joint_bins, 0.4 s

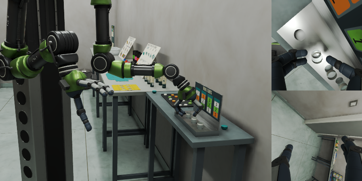R joints 9 -25 141 0 -99 0, 429 -274 230, 83 -13 -54, 53 -8 84, 126, tips 0 -75 146, 12 74 147, -12 74 147. L joints 18 -7 99 11 -47 155, 496 350 35, 10 12 -99, 99 -1 10, 44, tips 0 31 130, 12 -30 130, -12 -30 131. Torso joints 768. Base. Camera 894 -847 484, -49 83 -26, 86 51 3

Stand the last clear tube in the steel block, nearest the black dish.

128 128 128 128 128 128 255 128 128 128 128 128 128 128 128 128 158 123 149 166 99 85 89 128 128 128 128 128 128 128 128 128 128 128 128 128
